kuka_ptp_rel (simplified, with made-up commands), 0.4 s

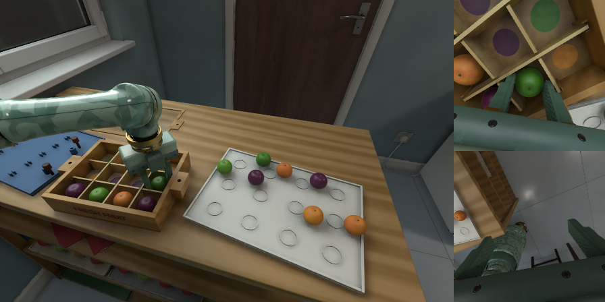R joints 136 52 -99 76 -131 143 148, 542 -384 303, 0 0 -100, 0 -100 0, 110. L joints 88 72 -80 119 118 -107 -41, 446 345 44, 0 0 -100, 86 -51 0, 41. Torso joints 215. Base. Head 26 41. Camera 198 37 456, 68 33 -66, 44 -90 0

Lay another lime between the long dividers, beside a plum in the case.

L: PTP_REL {A1 -0.01, A2 -0.02, A3 -0.01, A4 0.10, A5 -0.05, A6 0.01, A7 0.13}
L: GRIP(56.0)
